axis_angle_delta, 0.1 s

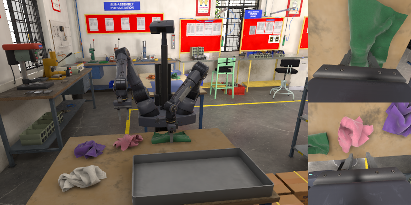R 378 -323 166, 0 0 -100, 1 -100 0, 40. L 419 -22 16, 0 0 -100, -100 2 0, 47. Base. Camera 1583 -213 665, -95 7 -32, 8 100 -3

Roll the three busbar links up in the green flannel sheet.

right position: 0.0 0.0 0.0; rotation: -0.66 -0.75 -0.09 0.1
left position: -0.1 0.0 -0.1; rotation: 0.33 0.94 -0.01 0.5; gripper: 3.7
base: 0.0 0.0 0.0
